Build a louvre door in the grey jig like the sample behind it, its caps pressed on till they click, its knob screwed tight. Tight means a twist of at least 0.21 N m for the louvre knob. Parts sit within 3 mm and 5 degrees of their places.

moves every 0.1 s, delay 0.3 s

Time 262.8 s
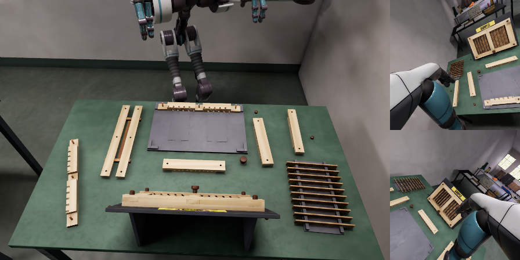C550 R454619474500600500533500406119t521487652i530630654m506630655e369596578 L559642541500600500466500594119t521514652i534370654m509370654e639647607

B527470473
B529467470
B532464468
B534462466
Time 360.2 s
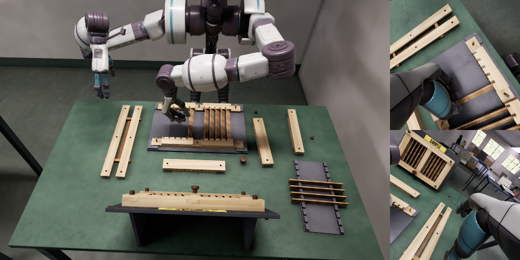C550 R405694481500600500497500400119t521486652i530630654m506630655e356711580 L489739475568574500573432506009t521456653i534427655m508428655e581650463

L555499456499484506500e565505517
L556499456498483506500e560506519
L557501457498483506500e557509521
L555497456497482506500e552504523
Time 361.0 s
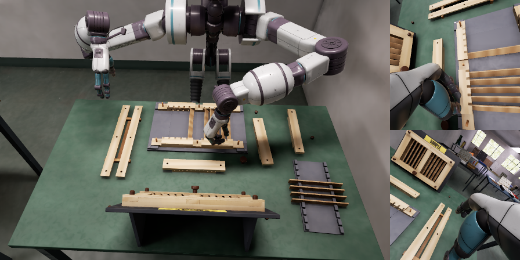C550 R406694481500600500497500400119t521486652i530630654m506630655e356711580 L534738442548584523574446541009t521456653i534427655m508428655e632654476

L556501458495481505500e531507522
L556500459494481505500e530506523
L556499459494482504500e526506521
L556498459494482504500e521505518
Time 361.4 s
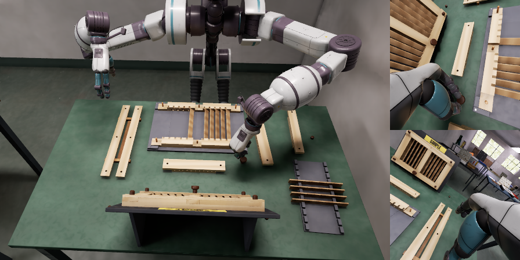C550 R406694481500600500497500400119t521486652i530630654m506630655e356711580 L556737425533589530564455562009t521456653i534427655m508428655e649658486

L556500459494483504500e518507515
L555501459493483503500e515508513
L555499459493484502500e511505510
L555501460494484502500e507505506
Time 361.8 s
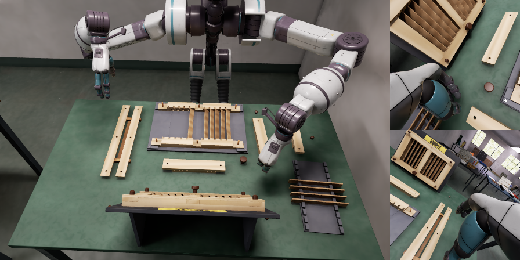C550 R405694481500600500497500400119t521486652i530630654m506630655e356711580 L578737409519593531548464580009t521456653i534427655m508428655e659660495

L554499459494485502500e503504503
L553501459494487501500e501506501
L551505461494489501500e498506497
L546511465495490500500e495509493
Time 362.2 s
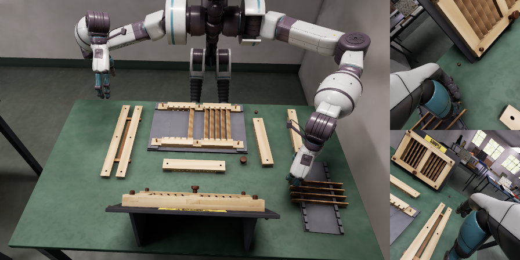C550 R405694481500600500497500400119t521486652i530630654m506630655e356711580 L601737393509596526530472591009t521456653i534427655m508428655e664663499

L531519475496492500500
L515528487497495499500
L505529494498497499500
L500527498
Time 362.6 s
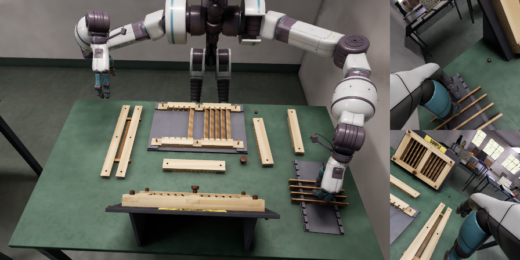C550 R406694481500600500497500400119t521486652i530630654m506630655e356711580 L622739377502598521514479597009t521456653i534427655m508428655e663665498

L499517500
hold
hold
hold
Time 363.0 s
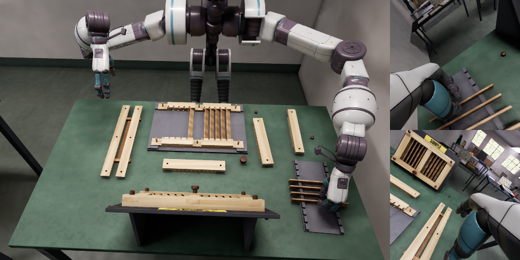C550 R405694481500600500497500400119t521486652i530630654m506630655e356711580 L626750374502598519509481598009t521456653i534427655m508428655e662671496

hold
L500506500
L500512500e498500498
L500515501500500499500e498501498
